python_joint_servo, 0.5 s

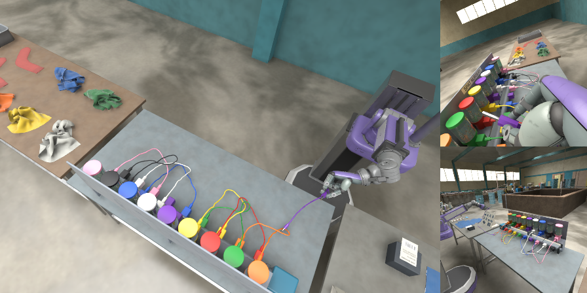R joints 4 109 12 -49 -65 121, 668 -177 470, 83 -16 -53, -19 -98 0, 0, tips 16 40 121, 16 63 122, 7 33 70, -8 29 64, -17 31 56. Torso joints 704. Base. Camera 1222 -362 1309, -50 -26 -83, -54 84 6
arm.servo_j([0.072, 1.902, 0.012, -0.853, -1.128, 2.111])
arm.gripper.move(0.000)
arm.move_thumb(0.016, 0.040, 0.121)
arm.move_index(0.016, 0.063, 0.122)
arm.move_middle(0.007, 0.033, 0.070)
arm.move_ring(-0.008, 0.029, 0.064)
arm.move_little(-0.017, 0.031, 0.056)
torso.move(0.704)
base.move(0.000, 0.000, 0.000)

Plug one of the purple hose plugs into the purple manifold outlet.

arm.servo_j([0.125, 2.159, 0.024, -0.658, -1.089, 1.858])
arm.move_thumb(0.021, 0.072, 0.102)
arm.move_index(0.023, 0.028, 0.107)
arm.move_ring(-0.008, 0.029, 0.063)
arm.move_little(-0.016, 0.031, 0.057)
